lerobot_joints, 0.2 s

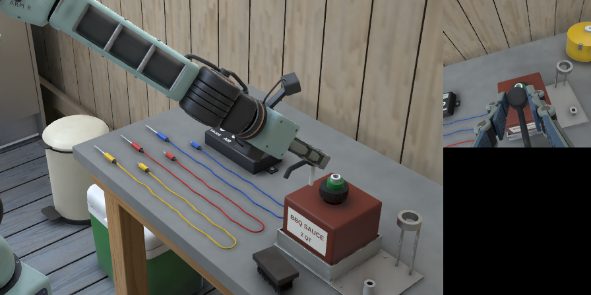R joints 11 11 -50 114 -107 -41 -94, 457 -386 250, 74 -20 -64, -27 -96 0, 30. Torso joints 278. Base. Camera -430 -840 879, 69 50 -53, 58 -81 0
{"j1.pos": 11.0, "j2.pos": 11.0, "j3.pos": -50.1, "j4.pos": 114.3, "j5.pos": -107.1, "j6.pos": -41.3, "j7.pos": -93.6, "grip.pos": 22, "t1.pos": 277.6, "forward.pos": 0.0, "left.pos": 0.0, "turn_left.pos": 0.0}

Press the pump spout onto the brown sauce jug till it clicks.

{"j1.pos": 11.2, "j2.pos": 12.0, "j3.pos": -49.8, "j4.pos": 113.5, "j5.pos": -106.6, "j6.pos": -41.6, "j7.pos": -93.4, "grip.pos": 15, "t1.pos": 277.6, "forward.pos": 0.0, "left.pos": 0.0, "turn_left.pos": 0.0}
